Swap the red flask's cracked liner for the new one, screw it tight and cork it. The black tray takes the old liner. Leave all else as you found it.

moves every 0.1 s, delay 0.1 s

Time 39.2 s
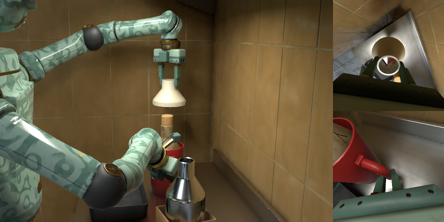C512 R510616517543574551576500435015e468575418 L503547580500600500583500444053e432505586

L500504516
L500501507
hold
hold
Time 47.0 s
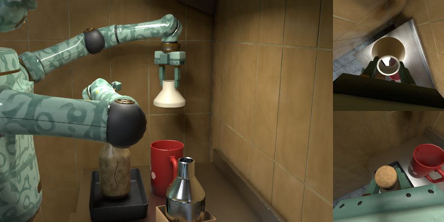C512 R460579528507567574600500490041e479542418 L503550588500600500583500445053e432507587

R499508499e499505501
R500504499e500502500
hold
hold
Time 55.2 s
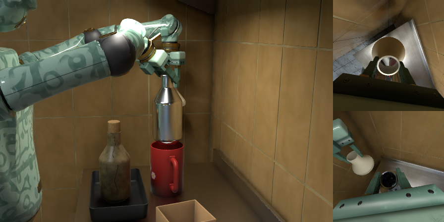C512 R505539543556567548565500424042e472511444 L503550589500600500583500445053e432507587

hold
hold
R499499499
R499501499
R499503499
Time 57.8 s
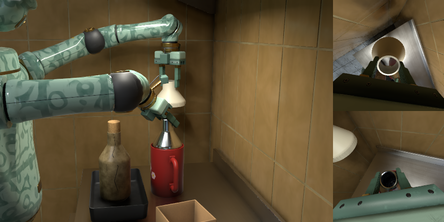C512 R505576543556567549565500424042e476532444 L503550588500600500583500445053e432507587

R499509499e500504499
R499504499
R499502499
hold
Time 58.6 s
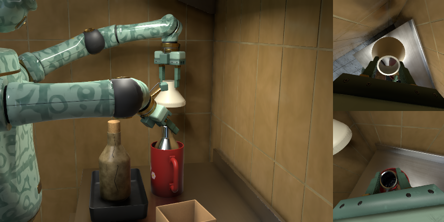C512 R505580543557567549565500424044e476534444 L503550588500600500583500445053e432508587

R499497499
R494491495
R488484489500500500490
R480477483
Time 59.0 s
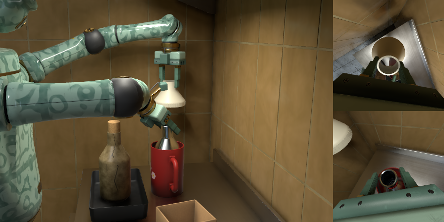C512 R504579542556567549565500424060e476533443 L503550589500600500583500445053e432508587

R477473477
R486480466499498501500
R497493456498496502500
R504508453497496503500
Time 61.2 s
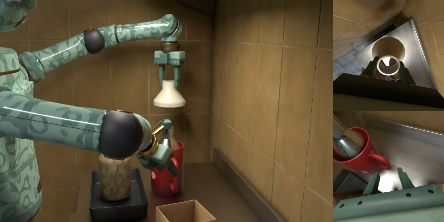C512 R504605509544574551576500435050e478546411 L503549588500600500583500445053e432507587

R511518512500501500500
R510517511
R509515511 L499499497
R507512509 L499499486500499500500
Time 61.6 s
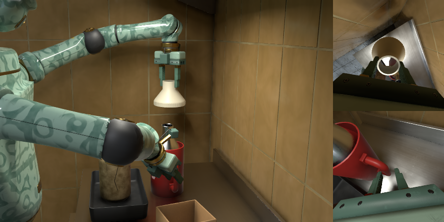C512 R509614515544574550576500434034e477552418 L503550588500600500583500445053e432507587

R505509507 L499499473
R502505503 L499499459500499500500
R501501500500500500466 L499499450500498500500
L499499447500498500500
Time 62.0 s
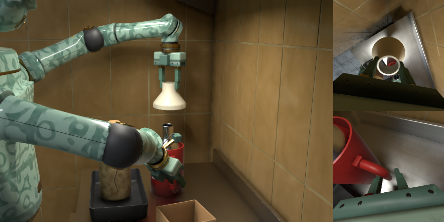C512 R510617517544574550576500434034e477554421 L503550575500600501584501446053e432505586

L498501447500498500500
L498503448500498500500
L499505449500498500500
L499510454499498500500
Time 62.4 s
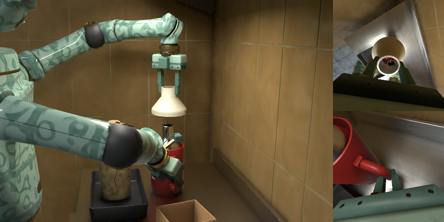C512 R511617517544575550576500434015e477554421 L503551552500600502586501449053e435502580

L499516462499498500500
L499524479
L499530493500500500500
L499532500
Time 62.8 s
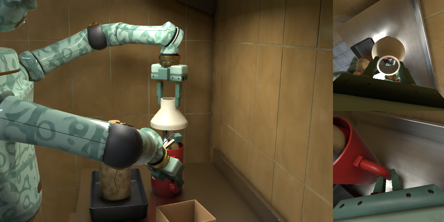C512 R511617517544575550576500434015e477554421 L502560539500600502587501451053e439503574

L499529501e502510504
L499522500e502507502
L500514500
L499506500
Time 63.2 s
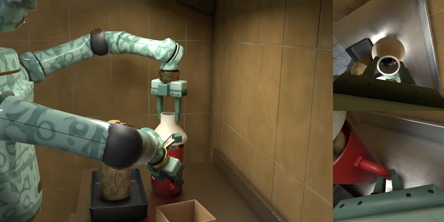C512 R511617517544575550576500435015e477554421 L502571539500600502587501451053e440508576

L499501500
hold
hold
L498502499
L497505499
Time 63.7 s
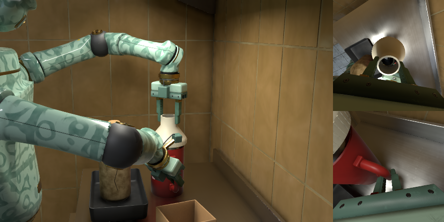C512 R511617517544575550576500435015e477554421 L502572539500600501587501451053e441509576

L498506500
L499505500
L499505499
L499505500500502500500
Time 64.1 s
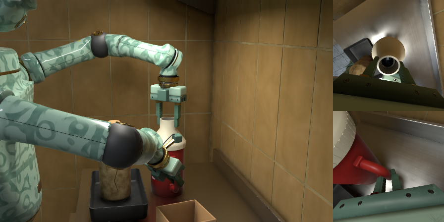C512 R511617517544574550576500435015e477554421 L502575539500600501587501451053e441510576

L499505500501511500500
L499505500501524500500
L500502500500540500500
L500501500500551501500
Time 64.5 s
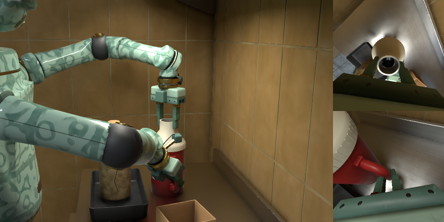C512 R511617517544574550575500434015e477554421 L501576539500600501572501431053e441512577

L500501500501556501500
L500501500501558501500
L499501500501558501500
L499500501501558501500
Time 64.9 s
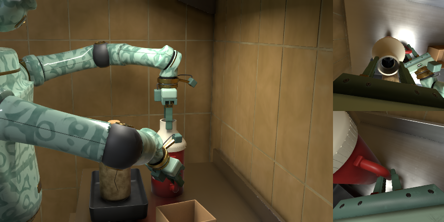C512 R511617517544574551575501434015e477554421 L502576539500600501498501400053e442519580

L499500500501558501500
L500500500502558501500
L500500500502557501500
L499500500502557501500
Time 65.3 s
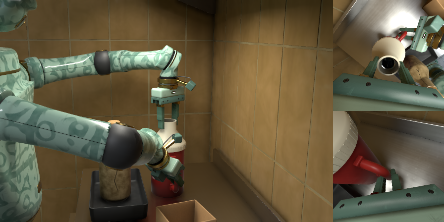C512 R511617517544574551575501434015e477555421 L502576539500600500416500445053e443528580

L499500500502557500500
L499500500501557500500
L500500500501557500500
L500500500501557500500
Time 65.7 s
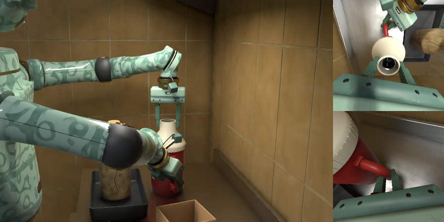C512 R511617517544574551575500434015e477555421 L502576539500600500401500517053e443533580

L499500500501557500500
L499500500501558500500
L499500500501557500500e503518493
L500500500501557500500
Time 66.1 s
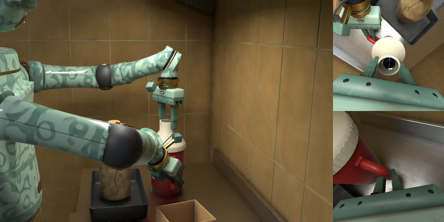C512 R511617517544574551575500434015e477554421 L502576539500600500458499591053e444542578

L500500500501557500500e501507497
L499500500501557500500e501499500
Re501496501 L499500500501557500500e500499500
L499500500501557500500e500500500
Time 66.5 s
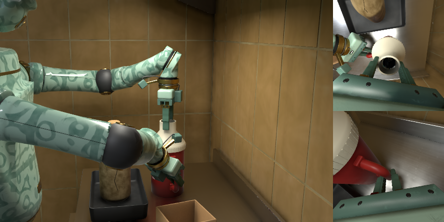C512 R511617517544574550575500434015e477554421 L502576539500600500531500595053e444544577

L499500500501558500500e501499499
L499500500501554500500
L500500500501533500500
L500500500501512500515
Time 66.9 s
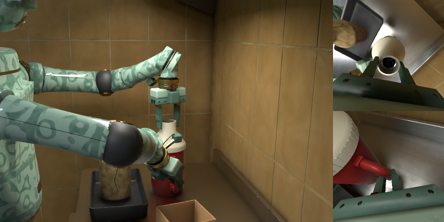C512 R511617517544574551575500434015e477554421 L502577539500600500590500544053e444545577

hold
hold
hold
L499499500501496500500
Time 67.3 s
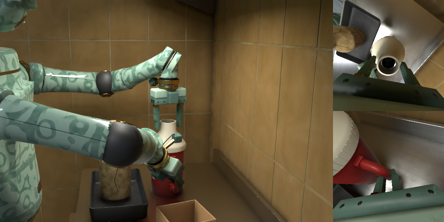C512 R511617517544574550575500434015e477554421 L502577539500600501592500540068e445545576

L499499500501475500500
L499499500500453499500
L499499500500443499500
L499499500500441499500
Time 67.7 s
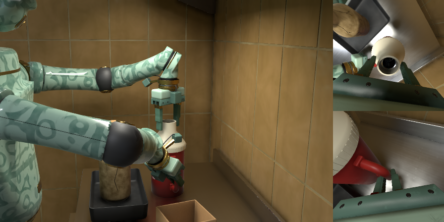C512 R511617517544574550575500434015e477554421 L502577539500600502563499577068e444542577

L500499499500441499500
L500499499500440499500
L499499500500440499500
L499499500500441499500
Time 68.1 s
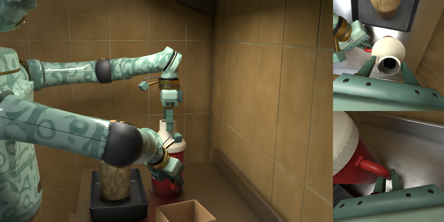C512 R511617517544574550575500434015e477554421 L502577539500600502479498598068e444534579

L499499500500441499500
L499499500500441499500
L499499499500441499500
L500499499500441499500
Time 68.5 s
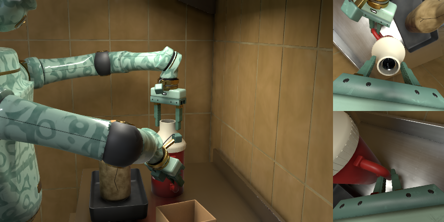C512 R511617517544574550575500434015e477554421 L501577539500600502411499545068e443527580

L500499499499441499500
L499499500499442499500
L499499500500441499500
L499499500500441500500
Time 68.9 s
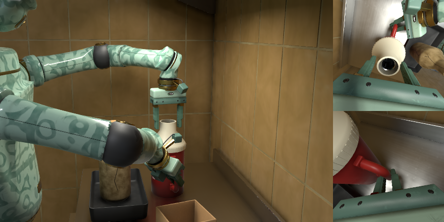C512 R511617517544574550575500434015e477554421 L502577539500600501409501458068e442520580

L500499500500441500500
L500499500500441499500
L499499499500442499500
L499499499500441499500e498482492
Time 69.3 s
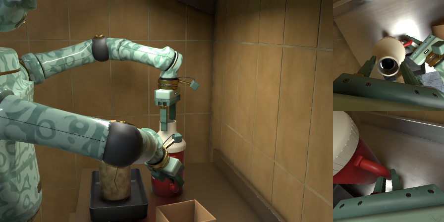C512 R511617517544574550575500434015e477554421 L502577539500600502475502403068e441513577

L499499500500441499500
L499499500500441499500e499492496
L499499500499441499500e500499500
L500500500499445499500e500501501
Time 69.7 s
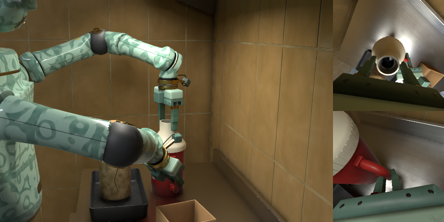C512 R511617517544574550575500434015e477554421 L502577539500600502569501427068e441507575

L500499500500466500500
L499499500500488500500
hold
L499500500
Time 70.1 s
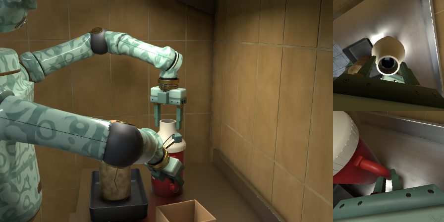C512 R511617517544574551575500434015e477554421 L502577539500600501588501452068e441507574

L499500499500501500460
L499499499500501500460
L499499500500500500460
L500499500500500500490
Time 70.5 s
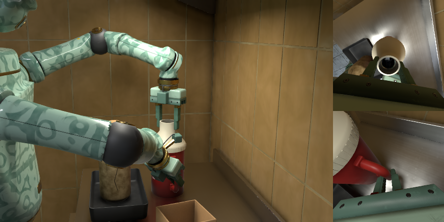C512 R511617517544574550575500434015e477554421 L501577539500600501587501451053e441507575

L500499500500504500490
L500499500500525500490
L500499500500547500500
L500500500500558501500
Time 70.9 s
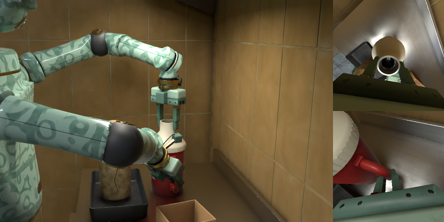C512 R511617517544574550575500434015e477554421 L502577539500600501565501424053e441510576

L499500499500559501500
L499500499500559501500
L499500500501560501500
L499500500501560501500
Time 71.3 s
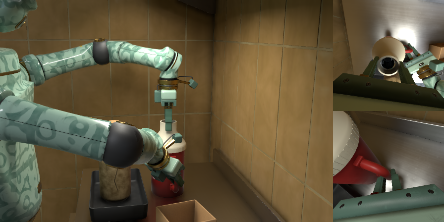C512 R511617517544574551575501434015e477554421 L502577539500600501492501400053e442516579

L499500500501560501500
L499500500501559501500
L499500500501559501500
L499500500501560501500
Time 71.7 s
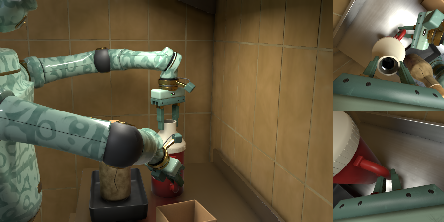C512 R511617517544574551575501434015e477554421 L502577539500600500417500444053e442524580

L499500500501559501500
L499500500502559501500
L499500499502560500500
L499500500502560500500
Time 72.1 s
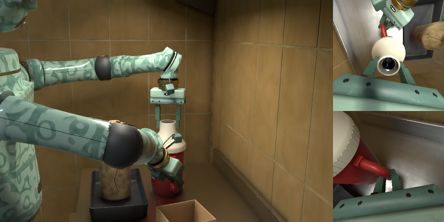C512 R511617517544574551575501434015e477554421 L502577539500600500408500540053e443533580

L499500500502559500500
L500500500501559501500
L500500500501559500500
L499500500501560500500
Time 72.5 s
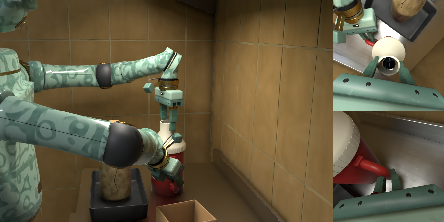C512 R511617517544574551575500434015e477554421 L502577539499600500462500593053e444538579

L499500500502560500500
L499500500502559500500e501508496
L499500500501559500500e500504498
L499500501501560500500e500502499
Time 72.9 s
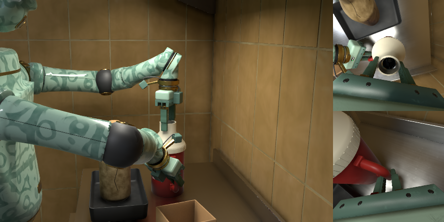C512 R511617517544574551575500434015e477554421 L502577539499600500549500587053e444544577

L499500500501555500500
L500500500501535500500
L500500500501513500516
hold
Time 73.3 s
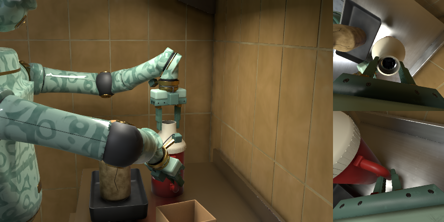C512 R511617517544574550575500434015e477554421 L502578539499600501591500541053e445546576

L499499500
hold
L499499500500496500500
L499500500500475499500
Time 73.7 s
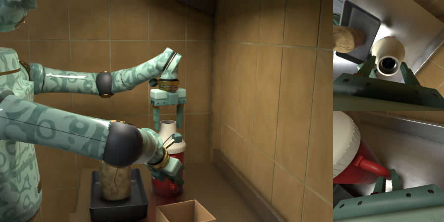C512 R511617517544574550575500434015e477554421 L502578539499600501591500541069e445546576

L499499500501453499500
L500499499500443499500
L500499499500441499500
L499499500500441499500
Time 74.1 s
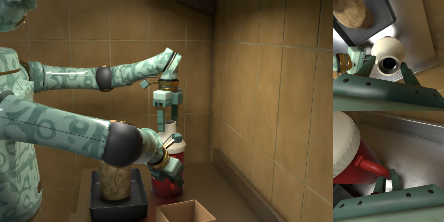C512 R511617517544574550575500434015e477554421 L502578539500600502544499590069e444541578

L499499500500440499500
L499499500499441499500
L500499500499441499500
L500499499500441499500
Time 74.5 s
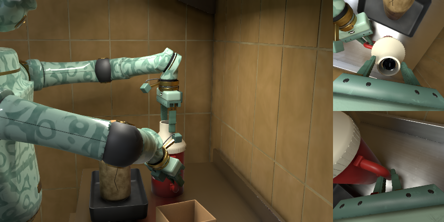C512 R511617517544574550575500434015e477554421 L502578539500600501458499591069e443534580

L499499499500441499500
L499499499500441499500
L499499500500441500500
L499499500500441500500
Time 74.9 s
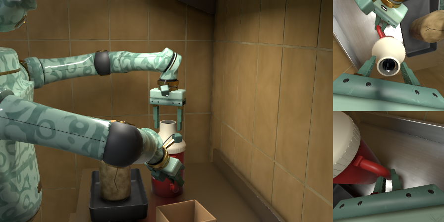C512 R511617517544574550575500434015e477554421 L502578539500600502403499524069e443527580

L500499500500441499500
L499499499500441499500
L499499499500441499500
L499499500500442499500
